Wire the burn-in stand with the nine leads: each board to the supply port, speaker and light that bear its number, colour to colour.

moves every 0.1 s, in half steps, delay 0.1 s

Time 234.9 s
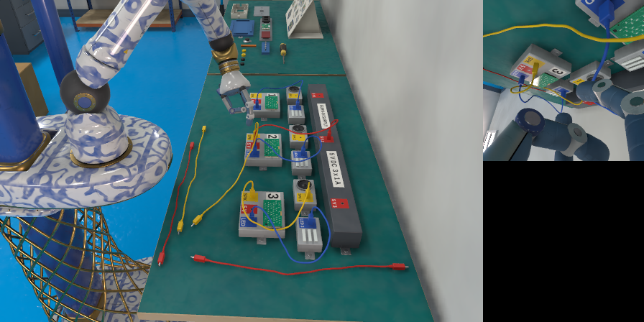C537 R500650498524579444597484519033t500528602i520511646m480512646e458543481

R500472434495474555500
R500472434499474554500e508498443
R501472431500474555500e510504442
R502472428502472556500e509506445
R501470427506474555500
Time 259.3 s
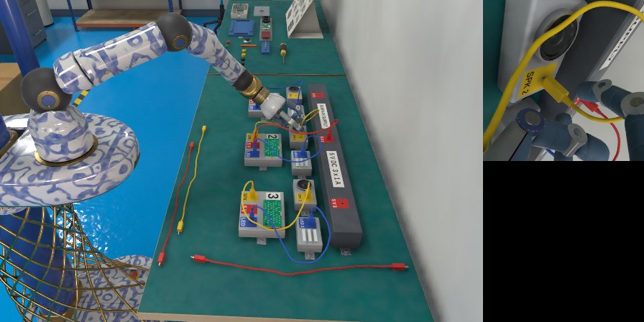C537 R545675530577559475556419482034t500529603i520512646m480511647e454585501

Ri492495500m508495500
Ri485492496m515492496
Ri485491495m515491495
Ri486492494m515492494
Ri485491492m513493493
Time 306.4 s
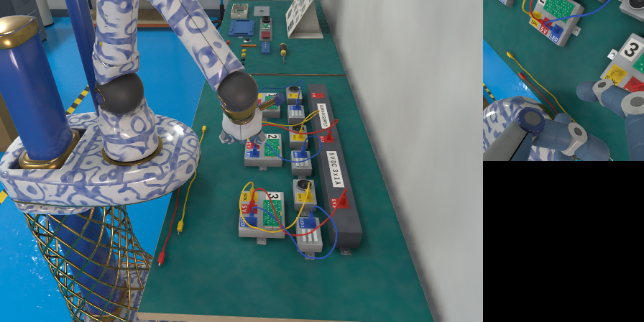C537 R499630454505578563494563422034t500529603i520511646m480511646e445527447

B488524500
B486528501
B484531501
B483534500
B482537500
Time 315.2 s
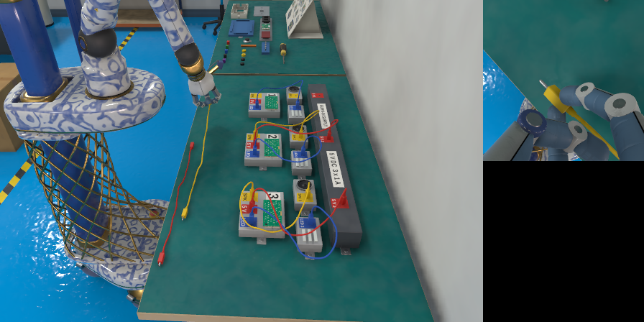C537 R471664561524591535528528408018t500528603i509499643m487499644e423534526

R542472547454472464500
R545480549453470467500e514490567
R545486554453470467500e526498574
R547492553452468468500e538508571
R549496552452468469500
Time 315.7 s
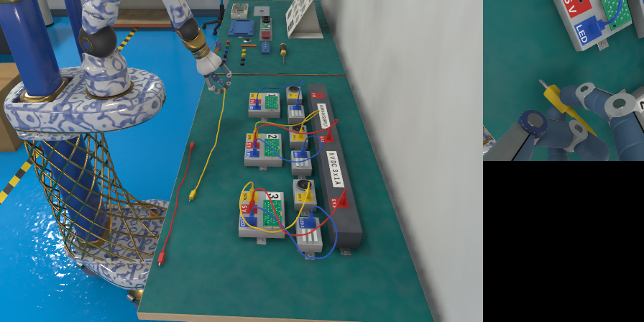C537 R482659573545589508553481417018t500529603i509499643m487499644e425532539

R550500554451470472500
R552504557450470473500
R556506562450470473500
R562508566450472475500
R567516572451478477500
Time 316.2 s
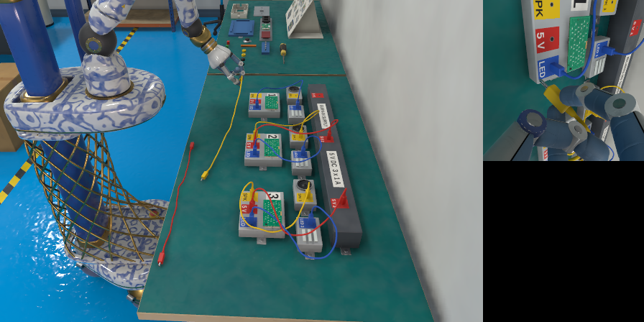C537 R499659591569570485560432459018t500528603i509499643m487499644e442544563

R568526574455482479500
R558544561462486485500
R542560542471490490500e543590564
R523554520484494494500
R509540505
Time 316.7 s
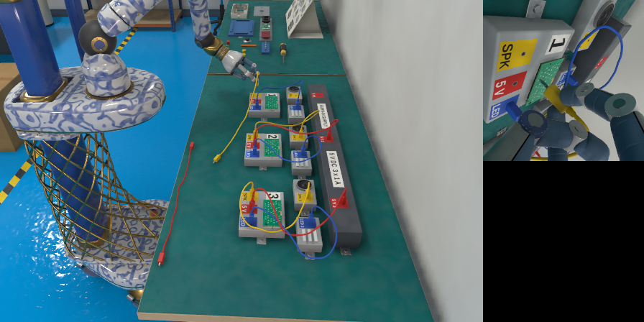C537 R512669605579555474554417488018t500529603i509499643m487499644e452562580

R501522497
hold
hold
hold
hold
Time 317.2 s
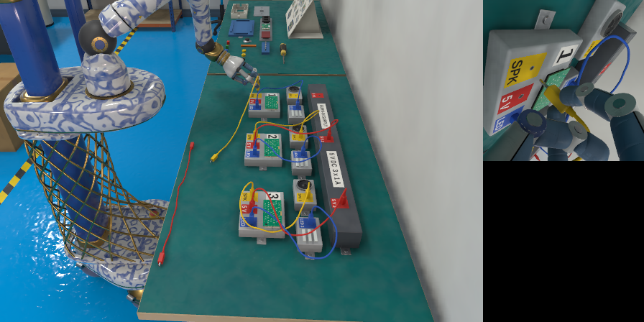C537 R512672605580555474554416489018t500528603i509499643m487499644e454567582

hold
R500502500499500498500
R498506505496500497500
R496512511495500498500
R498512510
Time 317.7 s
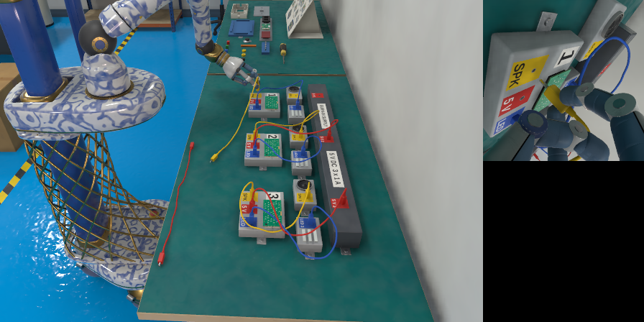C537 R512673606580553473553416491018t500529603i509499643m487499644e455568584

R499512503499500498500
R500510500
R500510500
R500516500
R500520500
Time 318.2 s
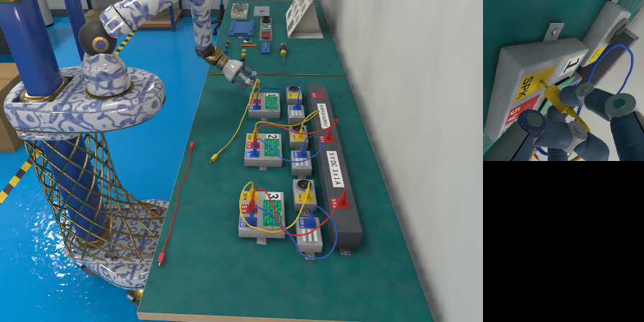C537 R512677606581552472552415491018t500528603i509500643m487499644e455572586

R497516499
R499508498
hold
hold
Ri503503499m498502499
Ri509505499m491505499
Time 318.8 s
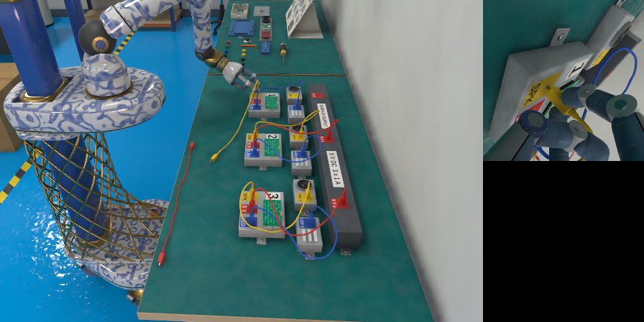C537 R511678606581552473552415492018t500529603i509502643m486501645e456574587

Ri510505499m490505499
Ri510505498m490505498
Ri508506502m495505501
Ri503504504m501504503
Rt500500499m504503503
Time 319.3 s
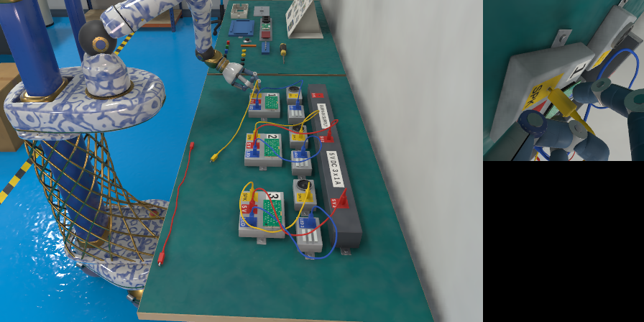C537 R512679606581552472552415491035t500528603i521509643m476509644e456574587

Ri498501503
Rm503501501
hold
hold
R497490499502500504500t500500501
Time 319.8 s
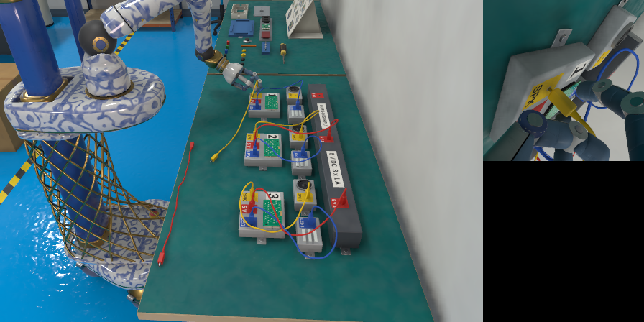C537 R512679606581552472552415491033t500529602i520511647m480511647e456574587

R497482499504500509500
R496480497503500512500
R496482497502500510500
R497488499
hold
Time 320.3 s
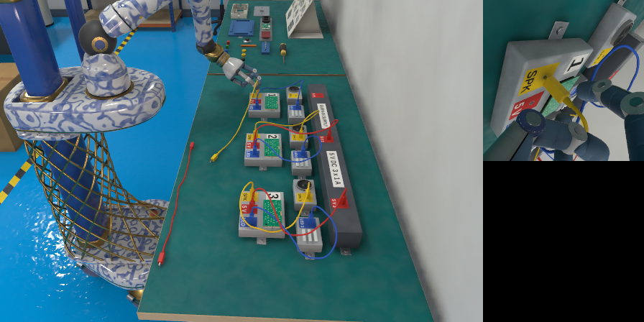C537 R511675606577559474558419489033t500529603i520511647m480511647e455568583

hold
hold
Ri492496500m508495500
Ri485492496m515491496
Ri485491495m516491495
Ri486492494m514492494
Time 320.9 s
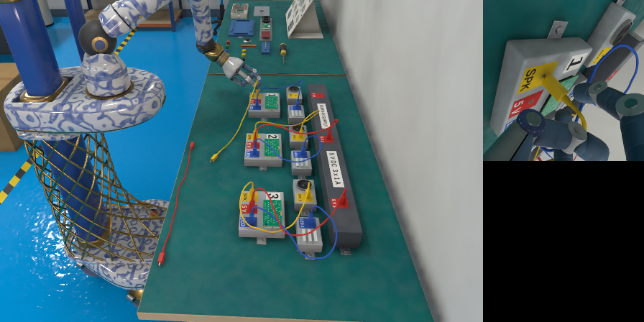C537 R511675606577559474558419489019t500529603i511506645m489506645e455568583

Ri485492493m514493493
Ri484492491m517492490
hold
Rt500500499i485495492m517495490
hold
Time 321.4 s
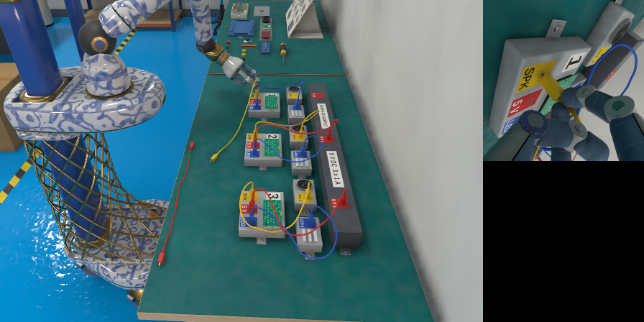C537 R511674606577558474558419489014t500529602i508502645m492501644e454567583

hold
R500510500
R500516500
R502518499
R504518498
R504520498
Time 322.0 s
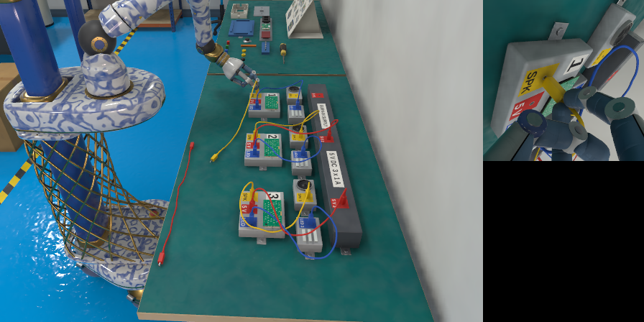C537 R511676606577558474557419489014t500529602i507505645m492503645e455569583

R502524499
R500530500
R496534500
R499532498t500500499
hold
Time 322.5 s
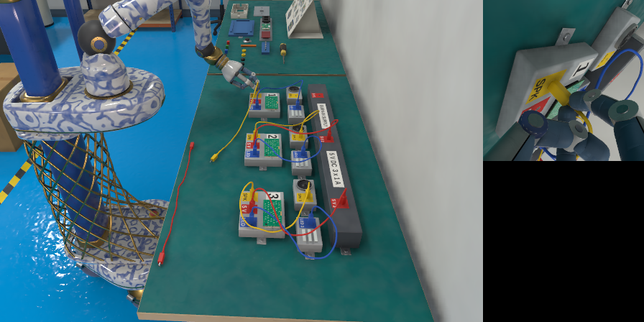C537 R510678606578557474556418490021t500529602i507512646m491510646e456571585

hold
hold
R507514497
R510502498
R510496498
R505496497
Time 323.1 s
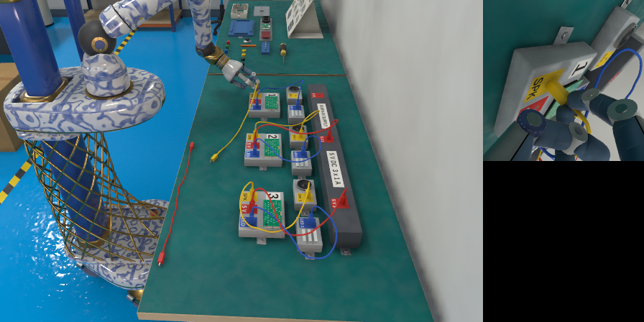C537 R511677606577558474557419490016t500529601i507507646m492505645e455571585

R504498498t500500501i486493491m517494490
Ri485495492m516496491
Rt500500499m515498492
R500504500501500502500t500500499
Ri502502498m498502499
Rt500500501i510505499m490505499
Rt500500502i510505499m490505499
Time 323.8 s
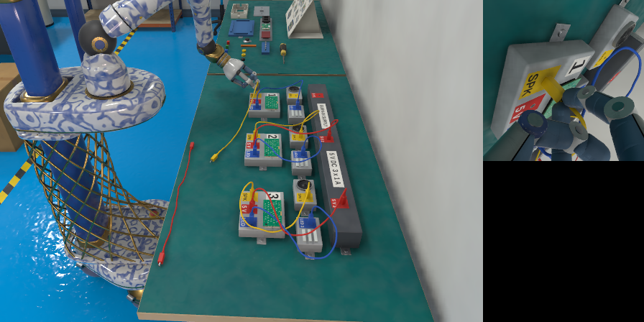C537 R511677606577559474558419489014t500529601i508504645m492502644e455569583

Ri510505498m490505498
Ri508505501m490507502
Ri504503502m495505503
Ri501502503m499503504
Rm502501502
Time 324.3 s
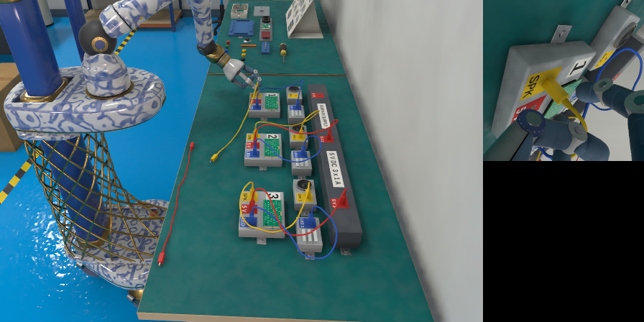C537 R511677606576559474558420489035t500529603i521511644m478510644e455569583

Ri499500501
hold
hold
R494490501
R484476503e492482493
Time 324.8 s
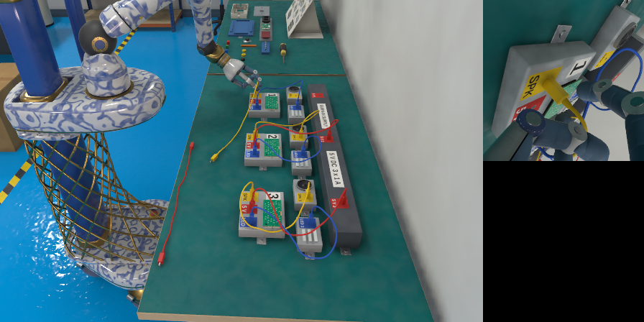C537 R511676606576559474558420489034t500528603i520511646m480511646e455568583

R471454500502500504500
R464438488506498508500
R463436455514492516500
R466444423523486525500
R471460405525478530500
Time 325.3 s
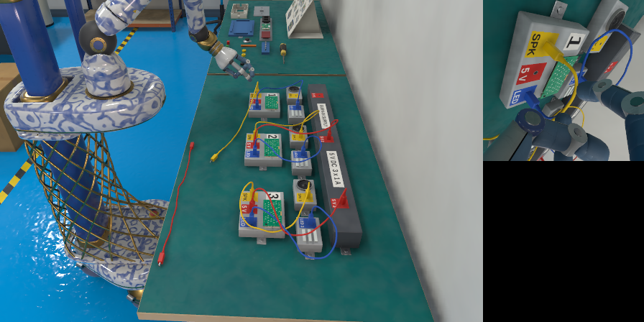C537 R502662598571569485568428486034t500529603i520511646m480511646e445548568

R472476403524472533500
R474486402520464533500e437444381
R475490406516458530500
R474494408507452530500
R474498413499448527500
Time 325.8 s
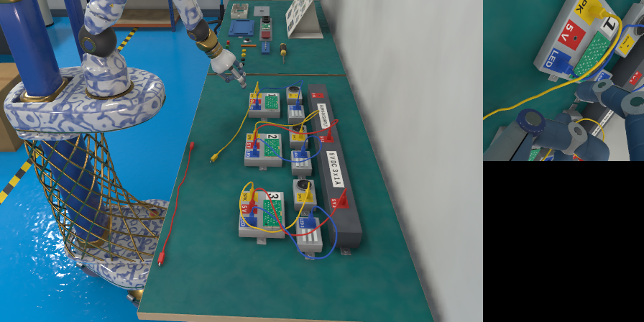C537 R495658576551585515586449500034t500529603i520511646m480511646e433536543

R479500417490448525500
R480500421482450522500
R480502430474452524500
R481504432467454524500
R483506435463456524500
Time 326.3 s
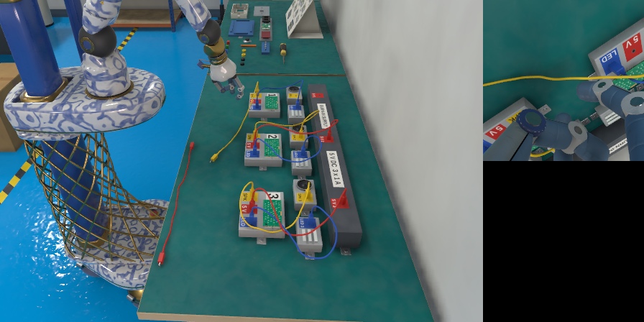C537 R489659555522596518584472547033t500529603i520511646m480511646e427533539

R483510437459460526500
R485514441457464527500
R486516442456466529500
R487524444455468532500
R487532444454470533500
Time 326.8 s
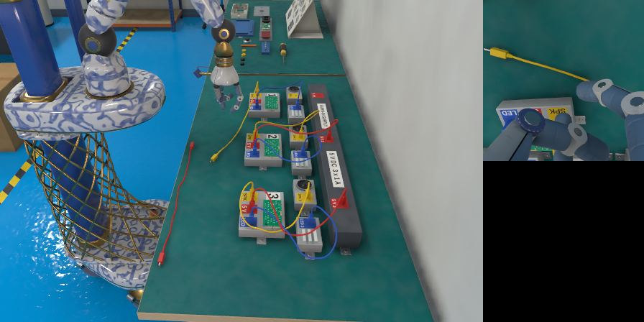C537 R483663538496599485563514577033t500529603i520511646m480511646e434536550

R486542447454474533500
R486550447455478535500
R489556452462484531500
R487556459469488523500
R488546470480492514500
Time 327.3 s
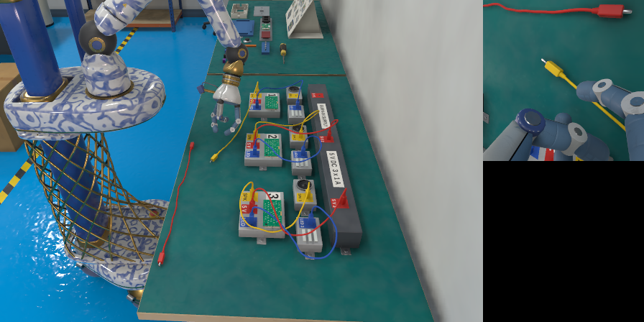C537 R479675523475582448537557573033t500529603i520511646m480511646e451553564

R492532484
R498516492
hold
hold
hold
R496506486
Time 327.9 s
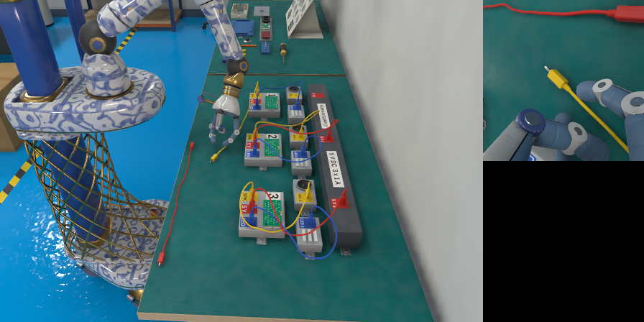C537 R478681520474578443532563570033t500529603i520511646m480511646e456562567

R491512471
R489516468500502500500
R491516471
R492518475
R495522480
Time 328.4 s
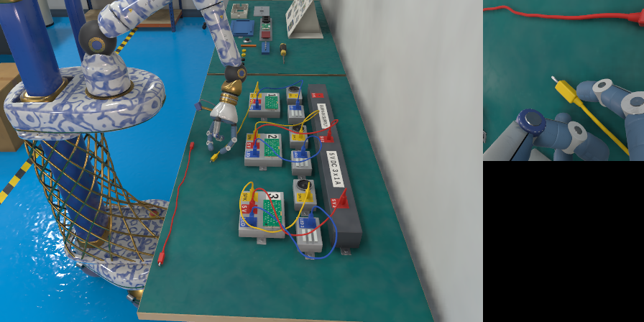C537 R476685513473578443533563570033t500529603i520511646m480511646e459565564

R497522488
R498520496
hold
Ri499504502m500503502
R497506499i500507503m500507503
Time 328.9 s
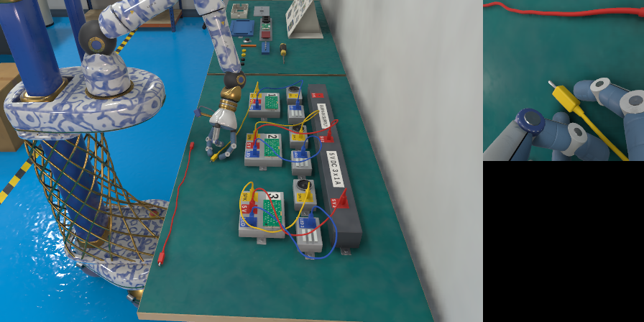C537 R476689511474578443533563570031t500528603i520508645m480508645e460567564

Ri500510504m499510504
Ri487501501m513500501
Ri483498497m516498497
Ri482498495m519498495
Rm521496490
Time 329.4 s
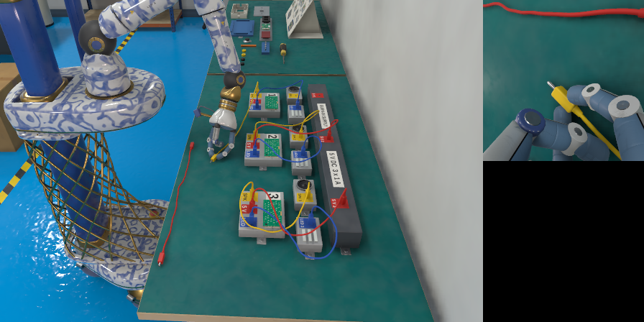C537 R475689511474578443533563570020t500529603i511506646m488506646e460567564

Ri487501496m523496487
hold
Rm521497488
hold
hold
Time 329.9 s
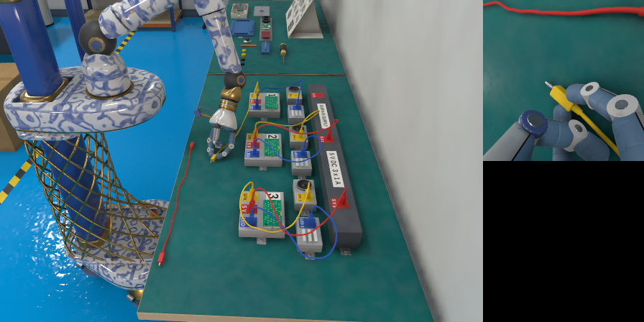C537 R476689511474578443533563570019t500529603i512504647m490504645e460568564

hold
Ri483493490m516492489
Ri483493489m517492488
hold
Ri483497491m516497491
hold
Rt500500499i484498491
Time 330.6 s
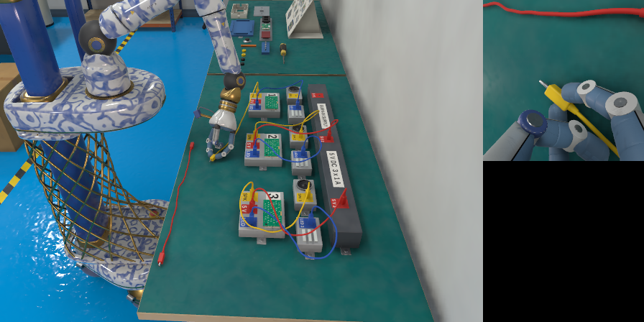C537 R475689511473578443533563570018t500528603i512500645m490499643e461568564

Ri484497491
hold
hold
R500486500
R503470501502500499500
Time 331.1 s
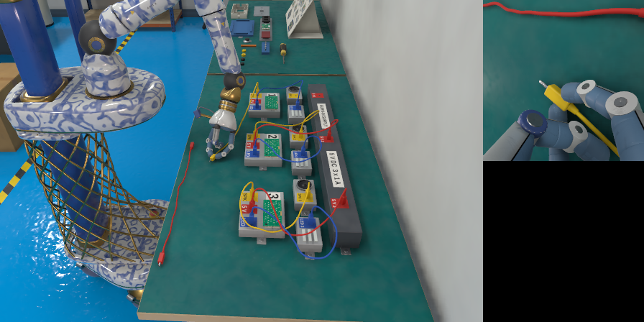C537 R475688511473578443533563570018t500529602i512499644m490499643e460567564

R509446509502502495500
R517424523502502490500
R533416542504504480500
R548416559504508471500
R558424570508510465500
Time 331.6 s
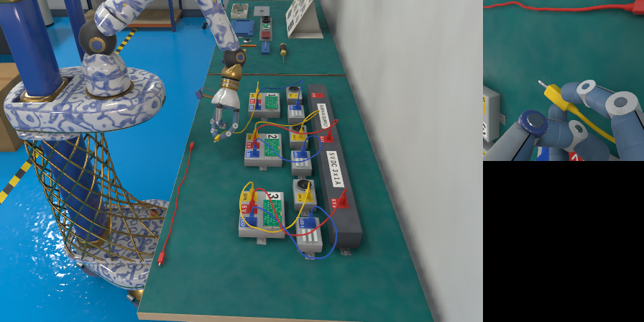C537 R483669520484583446544555571018t500528602i512499644m490499643e448550565

R562434575511512462500
R562440575513514458500
R563446577515514457500
R560450576517514457500
R562452575522514457500
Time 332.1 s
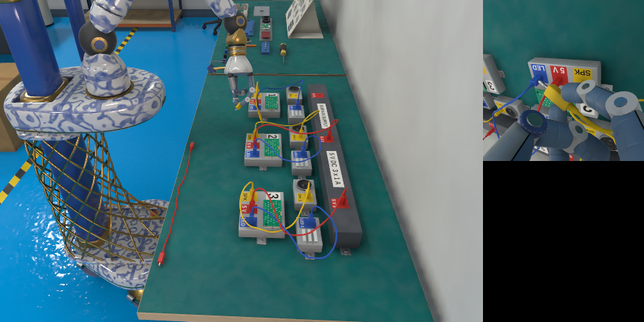C537 R500653541511590458569523569018t500529602i512499644m490499643e435539568

R562454575523514456500
R562456575526516457500
R560458576529516458500
R562458575531514459500
R562460575534514460500
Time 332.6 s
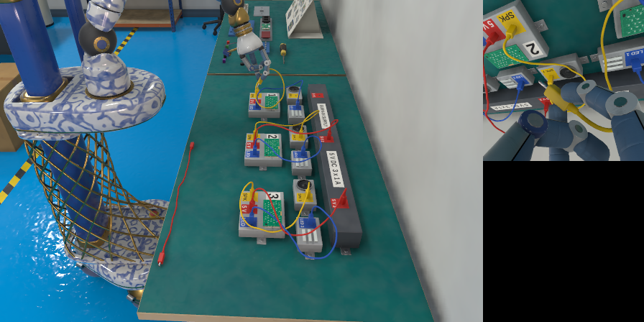C537 R518641563542588477579477557018t500528602i512499644m490499643e428535571

R562460575535512461500
R565462576537512465500
R566466579537510467500
R570474582536510468500
R571482584536508469500
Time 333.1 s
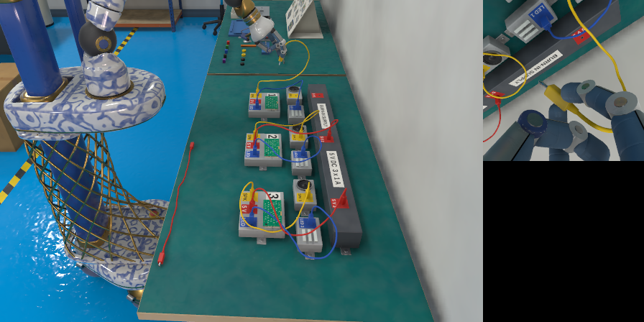C537 R536631586567574499570437533018t500529602i512499644m490499643e428537577

R571502584536506474500
R568526578534504477500
R552566557530502479500
R529602533525502484500
R510622511515502490500
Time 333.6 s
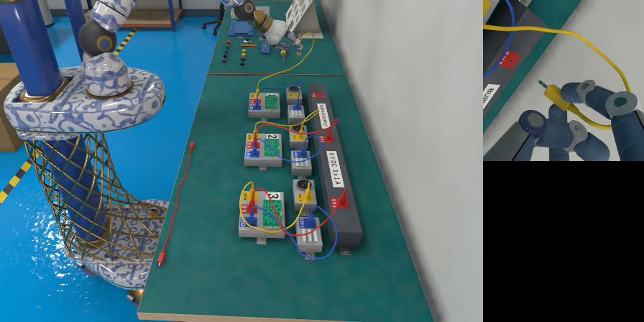C537 R551639604579559514558419510018t500528602i512499644m490499643e437548586

R502626499505500496500
R498616496
R496600497
R497570499
R499542498
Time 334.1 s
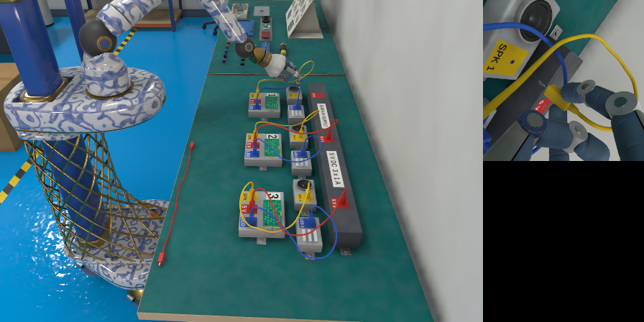C537 R551668604581556517556417506018t500529602i512499644m490499643e448569595

R499518498
hold
hold
hold
hold
R495508498504500498500
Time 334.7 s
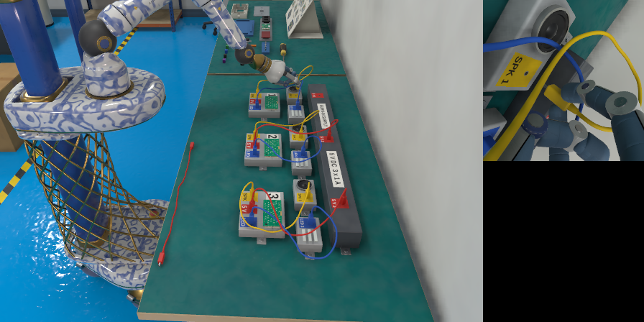C537 R551672604581556517556417506018t500528602i512499644m490499643e450573596

R489514496507500497500
R492516497
R496514497
R500512500
R500512500
